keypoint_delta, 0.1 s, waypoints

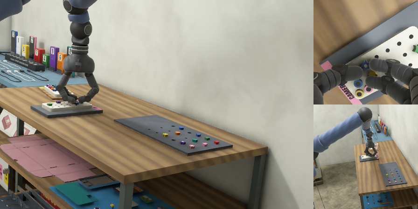R -256 391 1650, -1 100 0, -100 -1 -5, 6, tips 0 -16 159, 15 15 161, -15 10 159. Base. Camera 429, 2 22 97, 100 -9 0

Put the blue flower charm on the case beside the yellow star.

R500498500495501500504501500t500502499i500497499m500500500 B500500500
